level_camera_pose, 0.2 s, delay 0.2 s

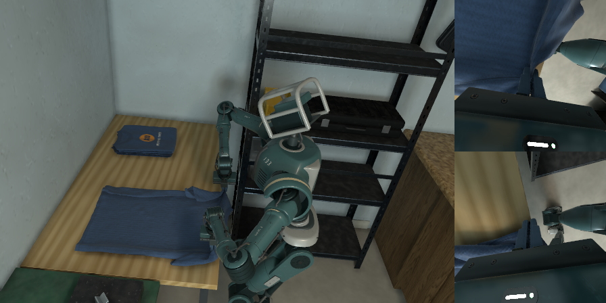R 100 1191 1447, 9 96 28, 100 -7 -6, 3. L 57 1195 1061, 6 99 10, 100 -6 -4, 4. Base. Camera 2025, 5 55 83, 100 -9 0
R525798612509596528600493494003 L514799515506599510600494496004 B500500500

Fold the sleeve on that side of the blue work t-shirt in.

R527800612509596528600492494002 L516800515506599510600494496001
